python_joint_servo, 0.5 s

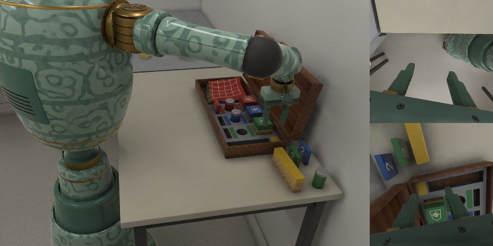R joints 94 87 -111 97 -115 80 -58, 362 -533 930, 0 1 -100, -70 71 1, 49. L joints 79 60 -83 135 -137 110 -19, 334 227 1003, 1 0 -100, -85 -53 -1, 60. Torso joints 380. Base. Camera -564 -796 1537, 69 45 -56, 56 -83 1
right.servo_j([1.641, 1.523, -1.943, 1.685, -2.001, 1.393, -1.012])
right.gripper.move(0.049)
left.servo_j([1.382, 1.044, -1.452, 2.353, -2.386, 1.926, -0.338])
left.gripper.move(0.060)
torso.move(0.380)
base.move(0.000, 0.000, 0.000)

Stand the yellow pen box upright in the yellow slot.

right.servo_j([1.595, 1.695, -1.935, 1.611, -1.945, 1.345, -1.263])
right.gripper.move(0.046)
